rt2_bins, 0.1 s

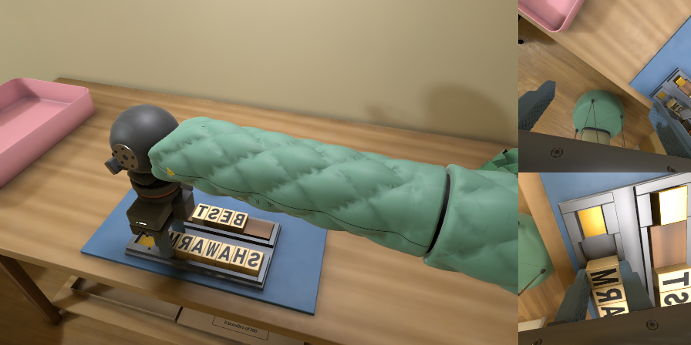R 638 -164 848, 0 0 -100, 91 -41 0, 35. L 754 115 1126, 0 0 -100, 0 -100 0, 110. Camera 272 -253 1305, 74 -12 -66, -15 -99 1

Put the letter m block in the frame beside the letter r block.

0 128 128 128 128 128 128 147 128 128 128 128 128 128 0
